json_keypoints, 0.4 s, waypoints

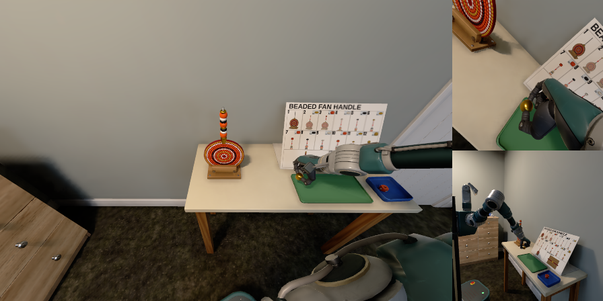R 348 -465 65, -1 1 -100, 97 -22 -1, 10, tips 17 29 107, 17 64 108, 7 44 66, -10 40 59, -21 40 53. Base. Head -25 42. Camera 126 -41 555, 67 -31 -67, -42 -91 0
{"arm": {"points": [349.4, -467.2, 185.1, 333.5, -462.1, 65.3, 363.1, -468.9, 64.9], "thumb": [17.4, 28.5, 106.5], "index": [17.5, 63.9, 108.5], "middle": [6.6, 44.0, 65.8], "ring": [-9.6, 40.3, 58.7], "little": [-21.3, 40.3, 53.1]}, "base": [0.0, 0.0, 0.000], "head": [-0.437, 0.732]}

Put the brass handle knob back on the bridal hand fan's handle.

{"arm": {"points": [375.1, -437.9, 227.2, 363.7, -436.5, 107.3, 383.6, -435.0, 107.1], "thumb": [17.4, 33.5, 104.9], "index": [18.7, 56.7, 105.3], "middle": [6.6, 45.0, 62.7], "ring": [-10.6, 41.8, 56.8], "little": [-21.0, 40.7, 52.0]}, "base": [0.0, 0.1, 0.001], "head": [-0.435, 0.733]}
